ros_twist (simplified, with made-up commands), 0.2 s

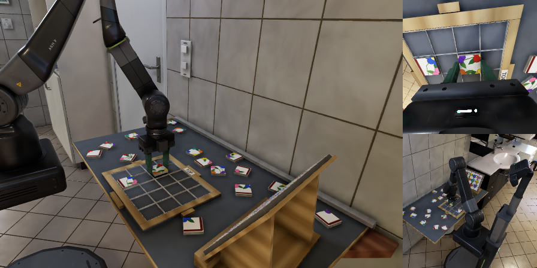R 442 -190 47, 0 0 -100, 100 1 0, 50. Base. Camera 98 -869 500, 56 72 -40, 80 -60 4

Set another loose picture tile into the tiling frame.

twist: {linear: {x: -0.001, y: 0.000, z: -0.036}, angular: {x: 0.00, y: 0.00, z: 0.00}}
gripper: {position: 0.046}
cmd_vel: {linear: {x: 0.000, y: 0.000}, angular: {z: 0.00}}
